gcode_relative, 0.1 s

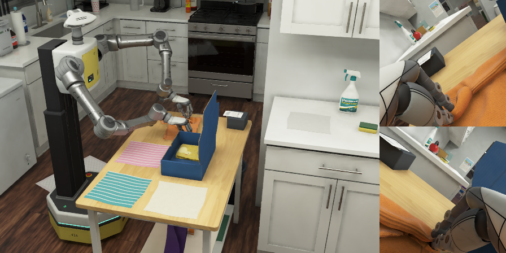R 737 -97 34, 40 0 -92, 92 0 40, 0, tips 17 41 136, 26 54 136, 7 55 136, -11 51 131. L 684 137 43, 29 -2 -96, -95 5 -29, 0, tips 17 -40 136, 26 -55 136, 6 -55 137, -11 -51 132. Base. Camera 1223 -2333 1245, -19 87 -45, 98 21 0

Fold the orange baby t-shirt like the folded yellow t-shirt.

T1 G91 G1 X-0.7 Y0.2 Z-1.5 A0.0 B-0.4 C0.0 S0.0
T2 G91 G1 X-1.5 Y-0.1 Z-3.2 A0.0 B-0.2 C0.0 S0.3
